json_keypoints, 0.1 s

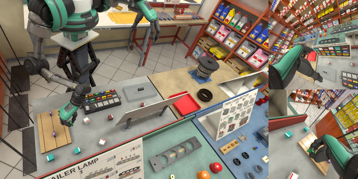R 339 -456 107, -1 -2 -100, -24 -97 2, 4, tips 15 35 124, 24 54 125, 6 53 126, -10 40 59, -21 40 53. L 490 -84 554, 0 0 -100, -100 0 0, 96, tips 15 12 123, 21 -106 124, 4 -106 125, -13 -107 122, -28 -104 102. Base. Camera 710 -685 871, -20 64 -74, 86 48 19
{"right": {"points": [340.0, -454.5, 227.0, 342.2, -444.8, 106.9, 336.4, -468.1, 107.2], "thumb": [15.1, 34.9, 124.1], "index": [24.3, 54.4, 125.0], "middle": [5.7, 53.4, 125.9], "ring": [-9.7, 40.0, 58.8], "little": [-21.2, 39.6, 53.3]}, "left": {"points": [490.2, -84.3, 674.3, 432.0, -84.4, 554.4, 548.0, -84.4, 554.2], "thumb": [15.1, 12.0, 123.1], "index": [21.1, -105.7, 124.2], "middle": [4.0, -106.2, 125.3], "ring": [-12.5, -106.9, 121.6], "little": [-28.1, -104.4, 102.2]}, "base": [0.0, 0.0, 0.000]}

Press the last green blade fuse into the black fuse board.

{"right": {"points": [350.2, -387.2, 225.7, 349.7, -378.1, 105.6, 350.1, -398.1, 105.8], "thumb": [16.9, 50.6, 118.3], "index": [22.5, 47.0, 122.2], "middle": [5.3, 44.8, 121.7], "ring": [-9.8, 40.1, 58.2], "little": [-21.1, 40.4, 51.8]}, "left": {"points": [490.1, -84.6, 674.5, 432.0, -84.8, 554.6, 548.0, -84.8, 554.5]}, "base": [0.0, 0.1, 0.000]}
